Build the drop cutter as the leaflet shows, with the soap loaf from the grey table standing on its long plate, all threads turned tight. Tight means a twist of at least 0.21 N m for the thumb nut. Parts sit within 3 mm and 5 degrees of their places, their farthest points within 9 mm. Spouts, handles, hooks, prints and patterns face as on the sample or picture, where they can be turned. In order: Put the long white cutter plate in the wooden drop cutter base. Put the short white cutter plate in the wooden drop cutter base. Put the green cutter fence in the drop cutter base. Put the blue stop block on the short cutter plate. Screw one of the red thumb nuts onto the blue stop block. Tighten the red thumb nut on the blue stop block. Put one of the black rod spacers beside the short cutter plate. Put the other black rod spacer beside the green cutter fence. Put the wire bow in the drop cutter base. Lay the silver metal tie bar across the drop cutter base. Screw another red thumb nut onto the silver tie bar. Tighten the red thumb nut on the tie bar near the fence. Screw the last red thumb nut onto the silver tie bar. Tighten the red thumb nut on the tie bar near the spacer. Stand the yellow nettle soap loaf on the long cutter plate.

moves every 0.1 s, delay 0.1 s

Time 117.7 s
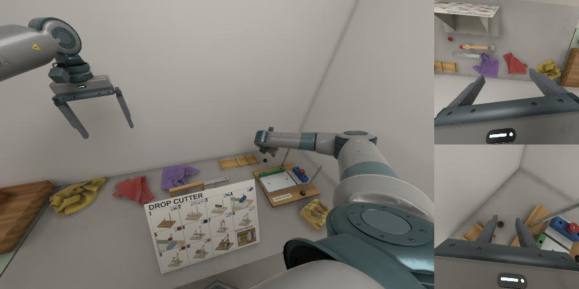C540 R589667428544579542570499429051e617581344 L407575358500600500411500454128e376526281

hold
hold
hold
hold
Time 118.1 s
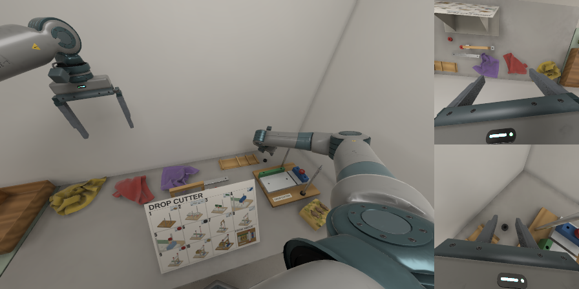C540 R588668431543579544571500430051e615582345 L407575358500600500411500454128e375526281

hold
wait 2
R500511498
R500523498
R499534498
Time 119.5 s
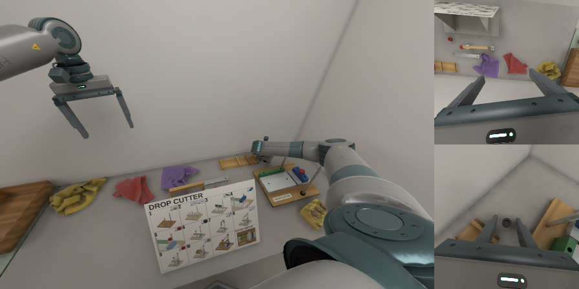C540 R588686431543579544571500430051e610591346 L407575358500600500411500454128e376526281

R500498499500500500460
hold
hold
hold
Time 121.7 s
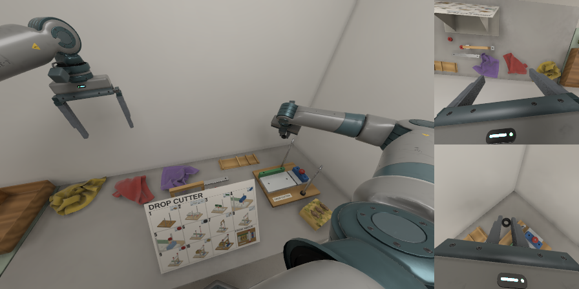C540 R600623420536579550580500440025e636562329 L407575358500600500411500454128e376526281

R524474476500491500500
R518490481500492500500
R512506487
R506515492500497500500
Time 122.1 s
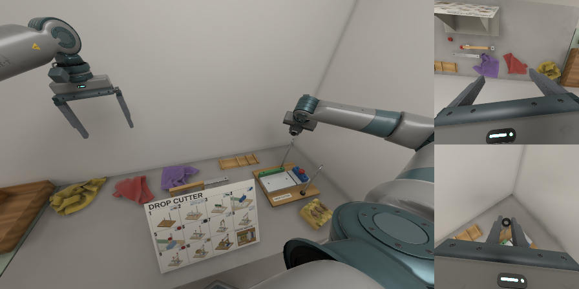C540 R607615413531579553586500449025e646555316 L407574359500600500411500454128e375526282

R502514496
R500508498500499500500
hold
R500500498
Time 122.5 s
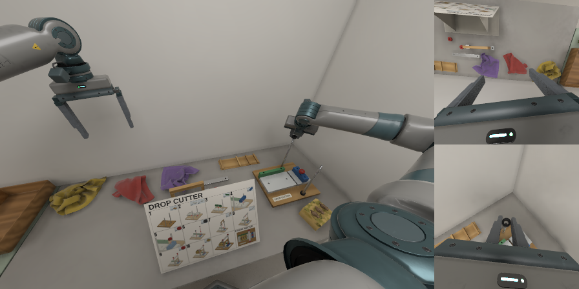C540 R608619412530579553587500450025e646555315 L407575359500600500411500454128e376526281

hold
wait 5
R499499498
R499501498
R499503499
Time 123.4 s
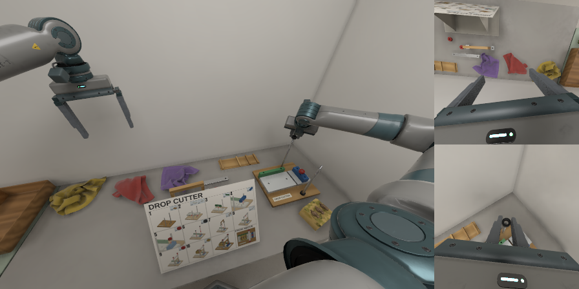C540 R608620412530579553587500450025e646555315 L407575359500600500411500454128e375526281

R499505499
R499506499
R499506498
R499506498
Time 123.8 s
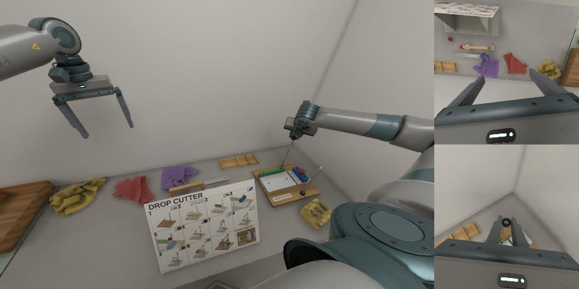C540 R608622412530579553587500450025e646555315 L407575359500600500411500454128e375526281

R500506498
R500506498
R500506499
R499506499
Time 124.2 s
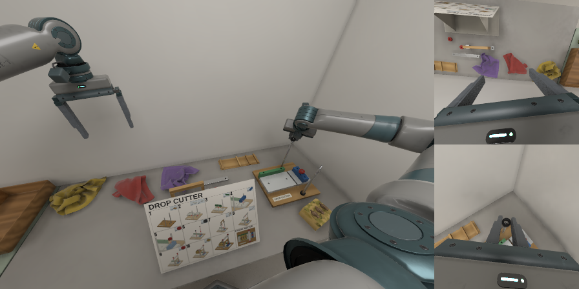C540 R608624412530579553587500450025e646555315 L407575359500600500411500454128e375526281

R499506499
R499506498
R499506498
R499506498
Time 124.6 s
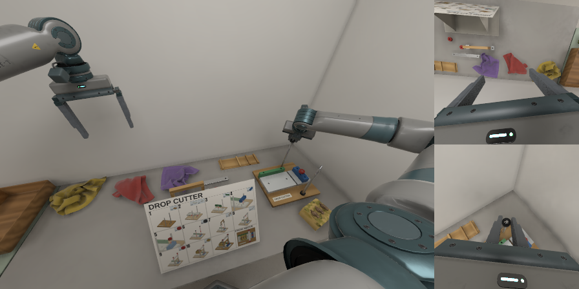C540 R608626412530579553587500450025e646556316 L407575359500600500411500454128e375526281

R500506498
R500506498
R500505499
hold
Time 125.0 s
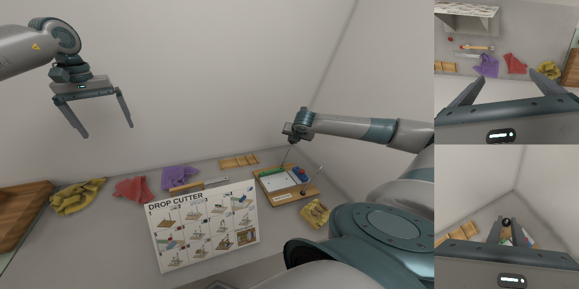C540 R608628412530579553587500450025e646556316 L407575359500600500411500454128e375526281

hold
hold
hold
R499510498
R499521498
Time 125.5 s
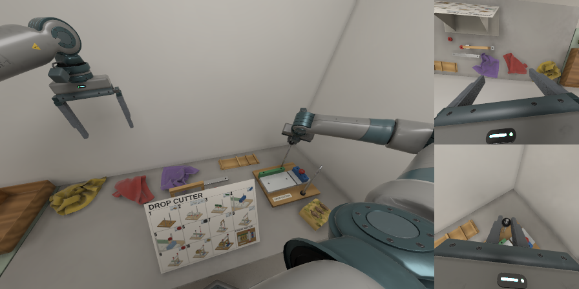C540 R608629412530579553587500450025e646556316 L407575359500600500411500454128e375526281

R499534498
R500540498
R500545498
R500546499
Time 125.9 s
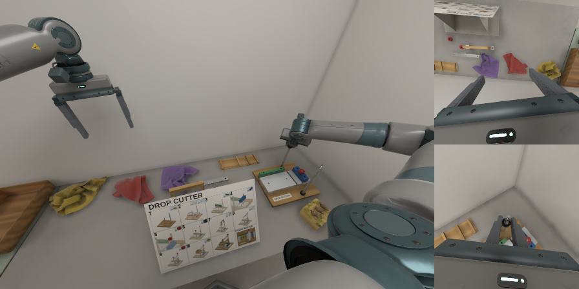C540 R608638412530579553587500450025e644558318 L407575359500600500411500454128e375526281

R499546498
R499546498
R499546498
R500547499e487518516
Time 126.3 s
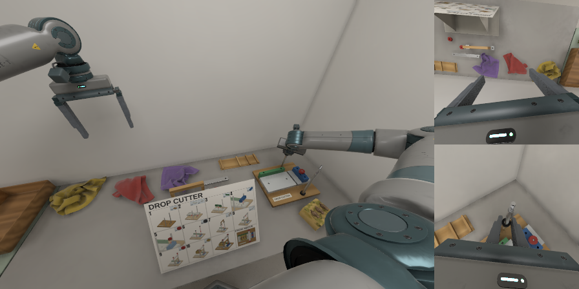C540 R608653412530579553587500450025e642562322 L407575359500600500411500454128e375526281

R499547499e486519516
R499545498e485517517
R499542498e486520514
R499537498e487517513
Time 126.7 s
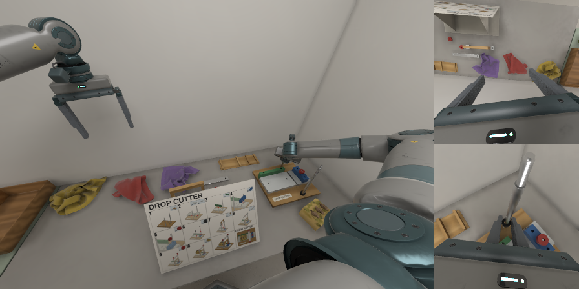C540 R608668412530579553587500450025e638568326 L407575359500600500411500454128e375526281

R499530498e489516510
R500522499
R500513499
hold
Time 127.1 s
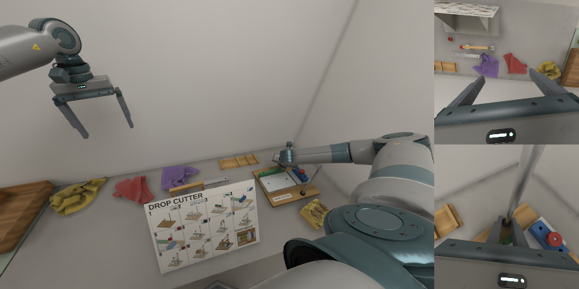C540 R608679412530579553587500450025e635572329 L407575359500600500411500454128e375526281

R499501498
hold
hold
R499499498500500500512
hold
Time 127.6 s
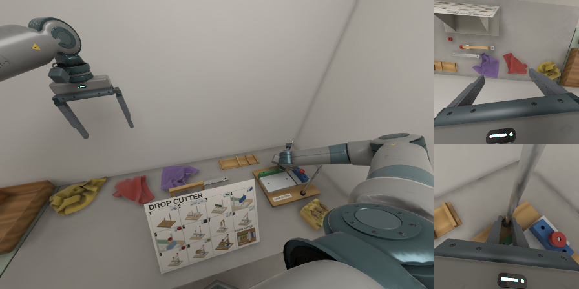C540 R608680412530579554587500450025e635573329 L407575359500600500411500454128e375526281

hold
R500498499
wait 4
R500498500
hold
hold
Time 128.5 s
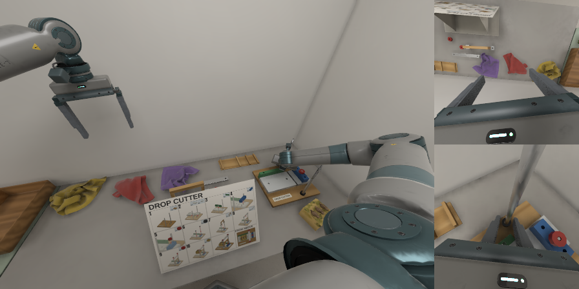C540 R608680412530579553587500450037e635573329 L407575359500600500411500454128e375526281

hold
R496489492
R491479486
R483468481499502501500
